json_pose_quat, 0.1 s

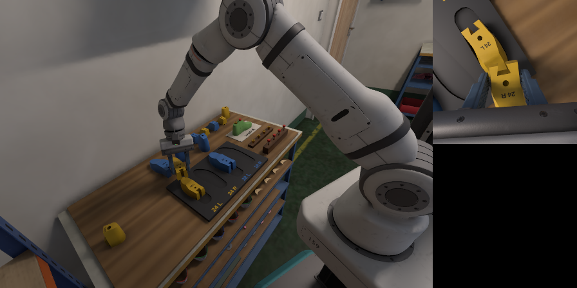R 362 -468 104, 13 24 -96, 98 -16 9, 45. Base. Camera 462 78 589, -34 -74 -58, -88 47 -8
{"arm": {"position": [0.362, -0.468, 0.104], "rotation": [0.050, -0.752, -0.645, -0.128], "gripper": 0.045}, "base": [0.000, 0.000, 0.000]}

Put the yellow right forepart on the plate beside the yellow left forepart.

{"arm": {"position": [0.309, -0.445, 0.101], "rotation": [0.066, -0.686, -0.715, -0.120], "gripper": 0.029}}
